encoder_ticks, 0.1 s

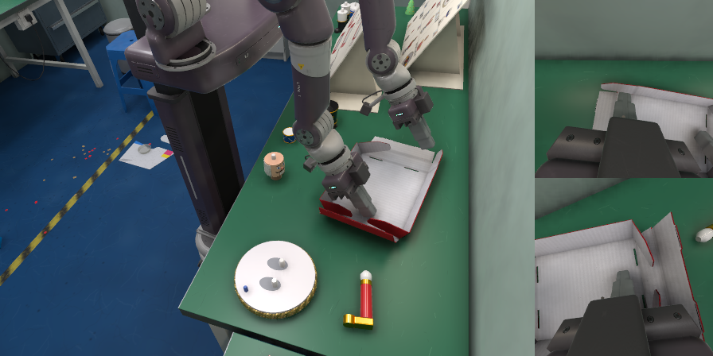R joints 4 42 53 85 -1 -34 0, 483 -217 19, 56 -3 -83, -5 -100 0, 0. L joints -27 56 21 86 36 -19 -14, 549 -13 65, 56 -7 -83, -6 -100 5, 0. Torso joints 782. Base. Camera 602 -740 661, -40 58 -71, 87 48 -11
2095,2524,2653,3010,2037,1665,2048,0,1741,2681,2287,3023,2463,1837,1890,0,782,0,0,2048

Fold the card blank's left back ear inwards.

2095,2536,2651,3000,2034,1668,2050,0,1768,2793,2162,2954,2615,1904,1706,0,782,0,0,2048
